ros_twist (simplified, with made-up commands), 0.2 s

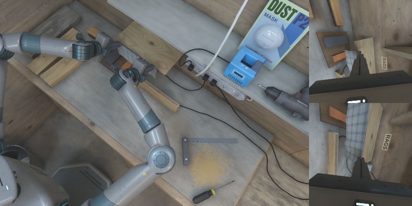R 807 -46 233, 78 -1 -62, 62 -1 78, 3. L 808 167 233, 78 0 -62, 62 0 78, 3. Base. Camera 318 -373 1193, 34 19 -92, 61 -79 6

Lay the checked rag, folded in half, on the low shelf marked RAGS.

right_twist: {linear: {x: 0.151, y: -0.004, z: -0.018}, angular: {x: 0.00, y: 0.00, z: 0.00}}
right_gripper: {position: 0.000}
left_twist: {linear: {x: 0.151, y: -0.003, z: -0.017}, angular: {x: 0.00, y: -0.03, z: -0.01}}
left_gripper: {position: 0.000}
cmd_vel: {linear: {x: 0.000, y: 0.000}, angular: {z: 0.00}}
